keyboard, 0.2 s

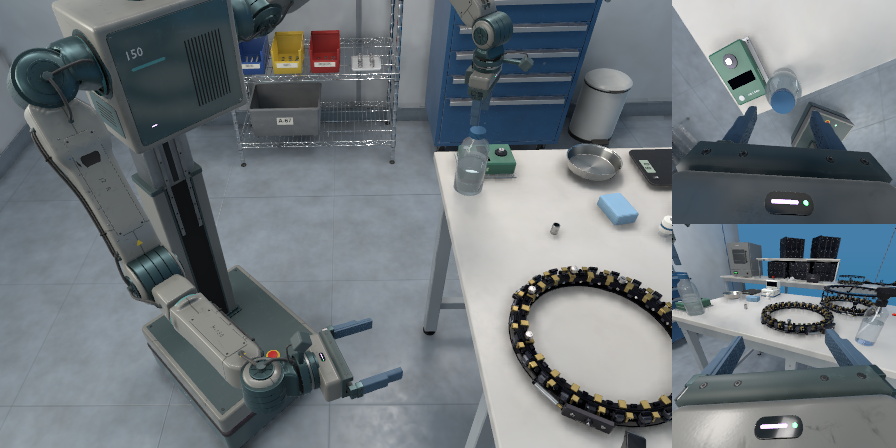R 52 774 504, 93 7 36, 37 -11 -92, 110. L 341 688 1131, 3 100 0, -49 1 -87, 72. Camera 933, -2 68 73, 100 3 0

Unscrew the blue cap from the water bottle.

R> d40 r3 w20 i2 e3 l1
